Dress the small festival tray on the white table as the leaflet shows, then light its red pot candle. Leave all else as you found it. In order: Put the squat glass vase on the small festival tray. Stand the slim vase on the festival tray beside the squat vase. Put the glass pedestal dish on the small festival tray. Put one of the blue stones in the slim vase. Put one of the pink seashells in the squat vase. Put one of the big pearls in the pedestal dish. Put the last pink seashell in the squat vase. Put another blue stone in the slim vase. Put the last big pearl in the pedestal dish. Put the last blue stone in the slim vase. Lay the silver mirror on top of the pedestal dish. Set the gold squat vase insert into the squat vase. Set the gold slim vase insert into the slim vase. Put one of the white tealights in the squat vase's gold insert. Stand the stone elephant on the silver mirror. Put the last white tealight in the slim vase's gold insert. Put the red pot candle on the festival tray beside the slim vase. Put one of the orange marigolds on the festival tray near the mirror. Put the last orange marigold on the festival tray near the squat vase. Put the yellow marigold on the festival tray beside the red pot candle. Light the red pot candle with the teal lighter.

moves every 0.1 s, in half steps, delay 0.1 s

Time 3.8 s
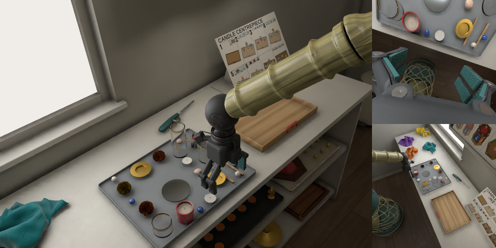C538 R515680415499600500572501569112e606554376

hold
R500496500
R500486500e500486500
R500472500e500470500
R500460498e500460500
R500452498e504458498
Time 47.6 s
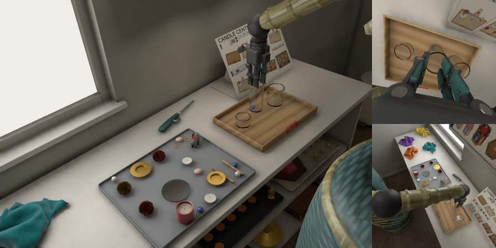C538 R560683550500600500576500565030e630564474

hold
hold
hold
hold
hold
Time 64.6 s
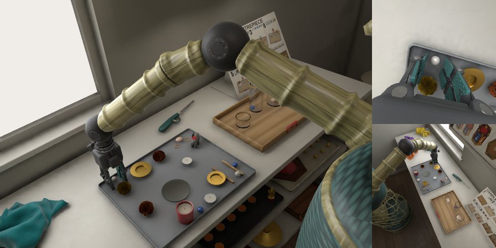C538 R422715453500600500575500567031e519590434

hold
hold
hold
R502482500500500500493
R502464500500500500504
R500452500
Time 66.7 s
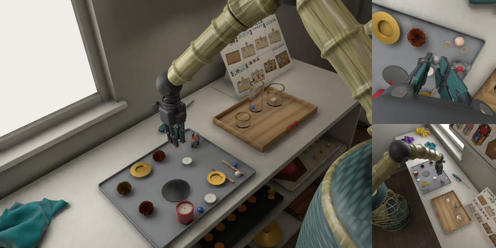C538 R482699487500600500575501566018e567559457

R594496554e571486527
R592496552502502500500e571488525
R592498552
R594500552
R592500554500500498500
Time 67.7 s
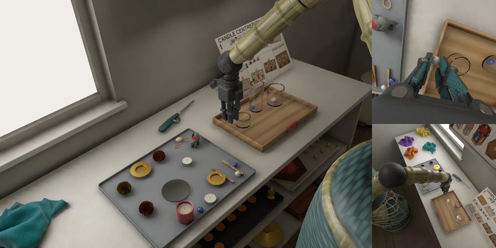C538 R534700517500600500576500565018e607558470

R549524528e533518519
R525524515e511514512
R506514504e496508504
Re496500500
R500498498
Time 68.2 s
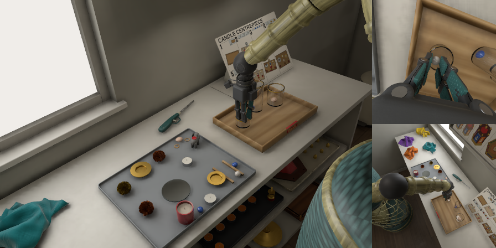C538 R543706522500600500576500565018e611561472

hold
R500500500500502500515
R500500500500502500513
hold
hold
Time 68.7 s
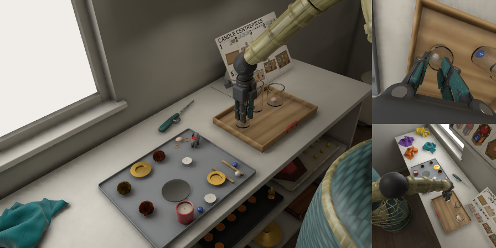C538 R543706522500600500576500565032e611561472

hold
hold
hold
hold
R498498496
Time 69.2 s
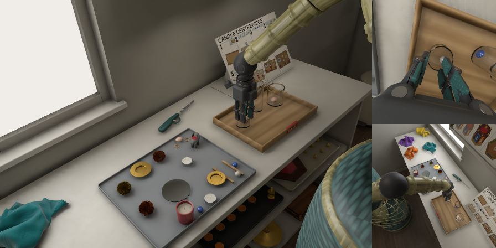C538 R543706522500600500576500565032e611561472

hold
hold
hold
hold
hold
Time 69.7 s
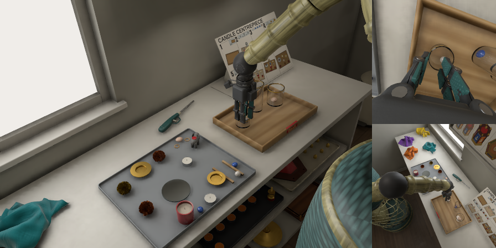C538 R543705522500600500576500565032e611561472

hold
hold
hold
R490486496
R476472493498498500500
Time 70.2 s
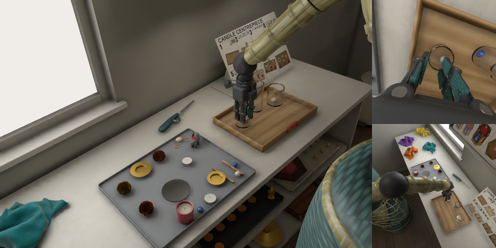C538 R543705522500600500576500565032e611561472

R449460486498498498500
R421458477498500496518
R403464472496500496500
R399472470496500496500e436506491
R399480470496500496500
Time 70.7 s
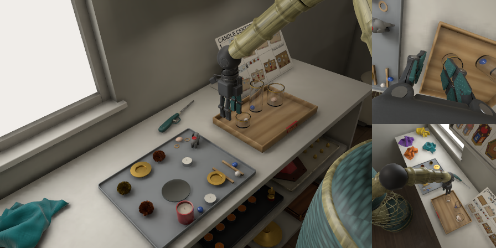C538 R524695516503600497576500565050e597559468

R399486470496498496500
R395494470496498498500
R395500470496500498500
R397514470496500496500e420538497
R403528472496498496500e422548499
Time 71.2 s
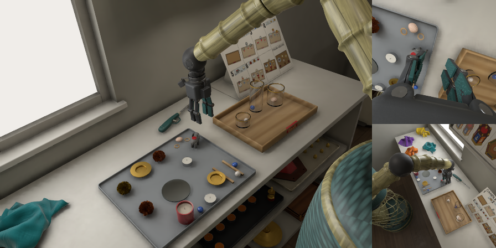C538 R496693508506600494575500566050e575566466

R419548477496498498500
R439560483
R468552489
R490536496
R500518500
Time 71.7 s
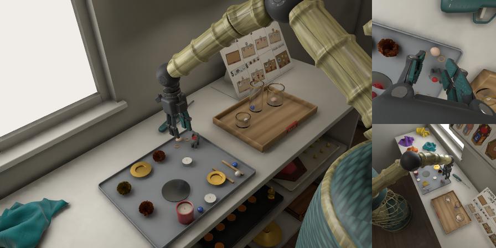C538 R479706504508599491575500566050e560577466

hold
R500500500500500500500
hold
R500500498
R500510498
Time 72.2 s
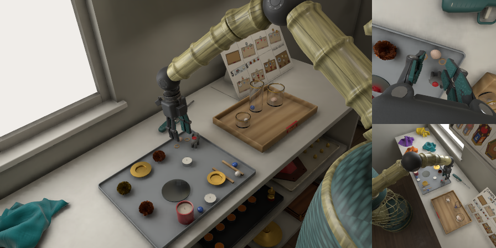C538 R479708504508599491575500566050e560578466

R500520500
R500528500
R498530500
R498524500
R500514500
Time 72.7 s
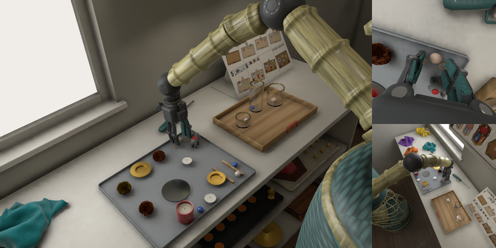C538 R479714504508599491575500566050e558582467

hold
R500500498
R500500498500500500470
hold
hold
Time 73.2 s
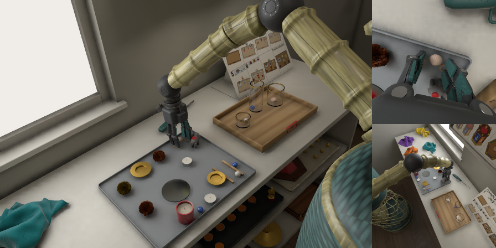C538 R479715504508599491575500566036e558582468

R500498500
hold
hold
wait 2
R500482500
R500462500
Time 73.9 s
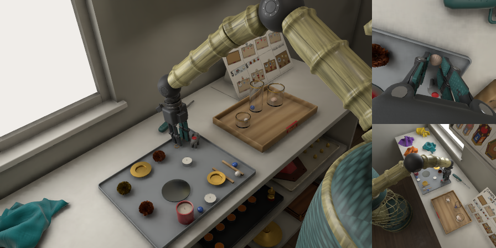C538 R479713504508599491575500566027e558581467

R504444500500502500490e522472497
R512438503e530466497
R537440520500504500500
R563446533500510502500
R580450543500512502500
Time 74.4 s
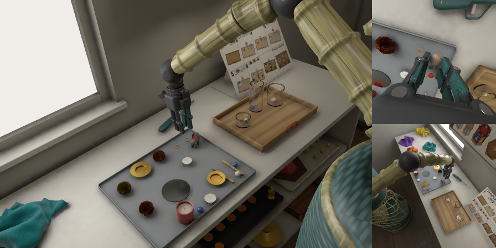C538 R486698508507599491578500563027e569571467

R588454546502512500500
R588460548502512500500e576466509
R590464548502514500500e578472509
R592466548502514500500e576474505
R592468550504514500500
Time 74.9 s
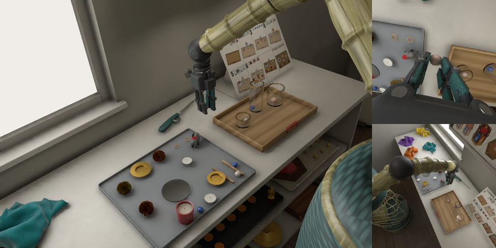C538 R514687523504600493586500552027e590562469

R592470548504514500500
R592472548502512500500
R592474550502512502500e572488503
R594478550502514502500e572492503
R596482550504514500500e566494501
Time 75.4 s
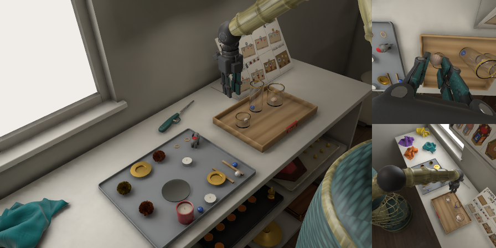C538 R540680536501600495592501540027e610557469

R594484550504514500500e562496501
R594488550504514500500e560498501
R594494550504514500500e556502502
R594500550504514500500e552508504
R594508550502514500500e550514506
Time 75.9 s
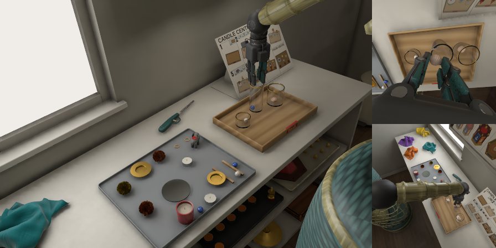C538 R564678549500600497596501529027e627558470

R592520550504514500500e546520510
R586536546504512500500e539524514
R570556535502510498500e525532521
R547566526502508498500
R525556513
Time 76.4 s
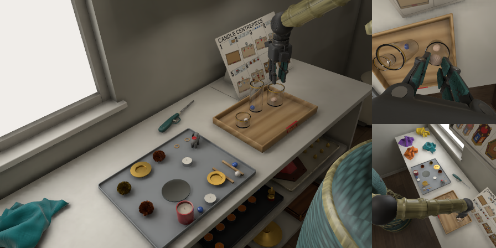C538 R585690560500600499598500519027e636566475

R508536504
R502516498
hold
R498498498
hold
hold
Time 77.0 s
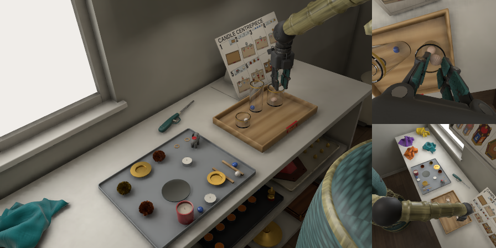C538 R586696561500600500598500518027e636568476

hold
R500498498500500500514
hold
hold
hold
hold
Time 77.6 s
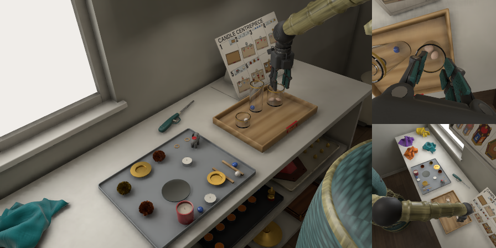C538 R586696561500600500598500518041e636568476

hold
hold
hold
hold
Re514506501
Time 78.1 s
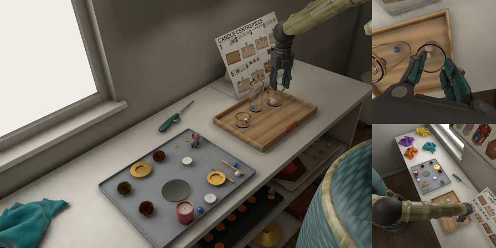C538 R586696561500600500598500518041e636568476

Re532516505
Re540522506
Re542526508
R498498500e542528508
Re542530508
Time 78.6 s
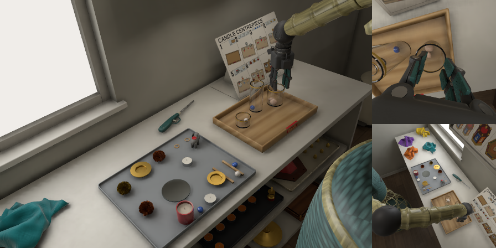C538 R586695561500600499598500518041e646574478

R498494490502502502500e534514501
R495484478504506502500e521490487
R488480450506512500500e511464474
R480484417508520500500
R476492397508526500500
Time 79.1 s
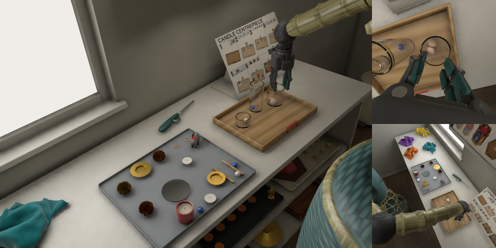C538 R584693551500600504600500509041e651568473

R471498393508528500500
R468504395510530500500e448428456
R466510397510530500500
R462512400508528500500
R454510402508528498500
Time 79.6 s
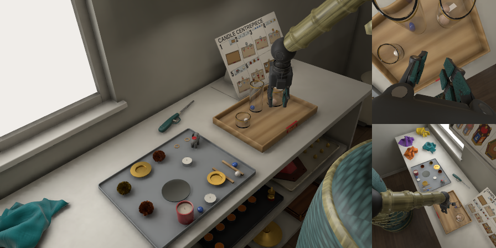C538 R575695522502599514598501481041e633547460

R450510404508530496500e366444446
R448512408508530496500e376460449
R446514412508528498500e398476460
R444516416508526498500e400486462
R438516419508528496500e378488449
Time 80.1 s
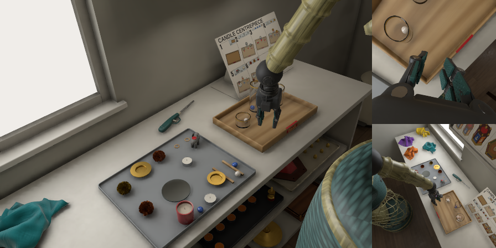C538 R560698497510597521590500456041e598537446

R432516419508528494500e363494434
R428516419508528494500e365502430
R427518423508528496500e377510431
R427520431506528496500e391518439
R429520437506526494500e408524450
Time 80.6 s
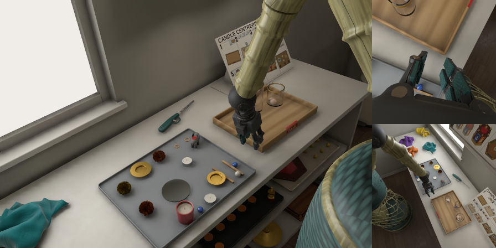C538 R540703476521595524574500433041e562538427

R438516449504520494500
R459516466502512498500
R479510483502506500500
R492504494
hold
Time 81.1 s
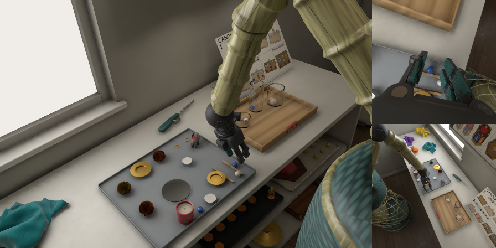C538 R530706468527593524566500425041e549542420

hold
hold
hold
R500508500502502496500
R500516500504502494500
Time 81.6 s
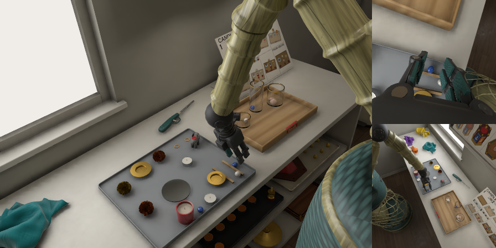C538 R530708468528593525566500425041e548543420

R500522500504500496500
R500520500504500496500
R502518500
R500514500e488512501
R500512500e494508502
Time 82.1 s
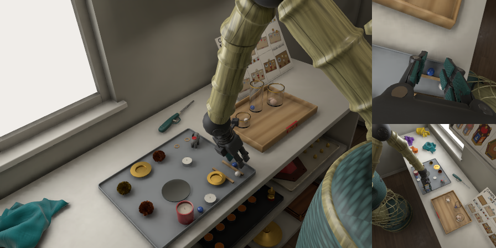C538 R530713468531591527566500425041e541548418

R500510500e492506502
Re494504500
hold
R500500498
R500500498500500500472
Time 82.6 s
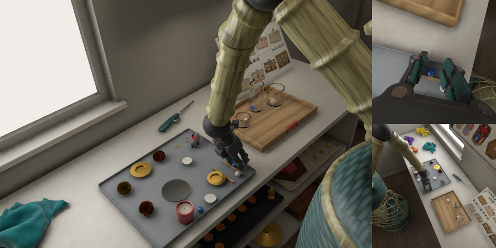C538 R530714468531591527566500425042e540549418

hold
hold
hold
hold
hold
R500500500500500500493
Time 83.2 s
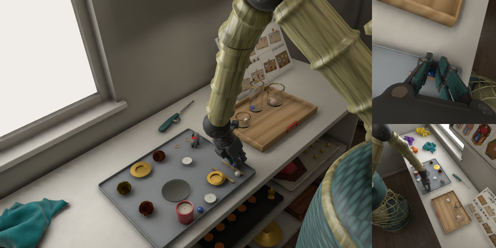C538 R530714468531591527566500425018e540549418

R500500500500500500504
hold
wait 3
R500484502
R504466510500498502500e534474507
R513448531498498504500e567460529
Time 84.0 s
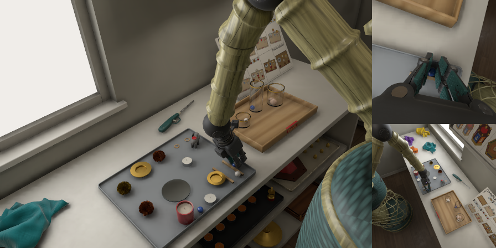C538 R530712468530591527566500425018e543546418

R522440557494498506500
R529440575492498508500
R532446583492498508500
R534450585492496508500e615484567
R534454587492496508500e617492569
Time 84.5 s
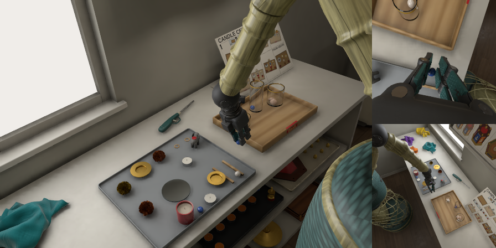C538 R538695489522595521568500427018e573537435

R534456589492498508500e615500565
R534460591492498508500e609508561
R534464591492496508500e605516558
R534464591492496508500e600522554
R534466593492496508500e594528550
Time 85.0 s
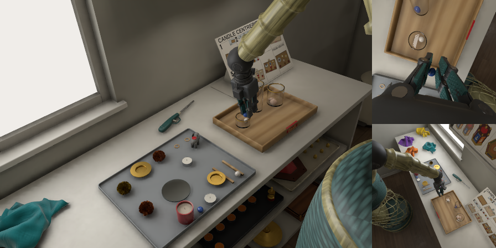C538 R548684514514598513570500429018e604540452

R536470593492496508500e588534548
R536474593492496508500e582540549
R536478595492496508500e572546547
R536484597492496508500e562552547
R534492595492498508500e552556548
